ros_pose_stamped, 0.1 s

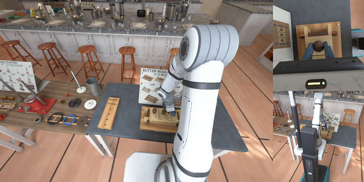R 438 -64 917, -2 -44 -90, -100 3 0, 30. Base. Camera 3 157 1563, 69 6 -72, 8 -100 0
pose: {position: {x: 0.4383, y: -0.0641, z: 0.9174}, orientation: {x: 0.679, y: -0.699, z: 0.154, w: 0.162}}
gripper: {position: 0.0302}
base: {forward: 0.0000, left: 0.0000, turn_left: 0.000}

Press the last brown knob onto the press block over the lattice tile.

pose: {position: {x: 0.4386, y: -0.0650, z: 0.9113}, orientation: {x: 0.680, y: -0.699, z: 0.154, w: 0.162}}
gripper: {position: 0.0012}
base: {forward: 0.0002, left: 0.0000, turn_left: 0.000}
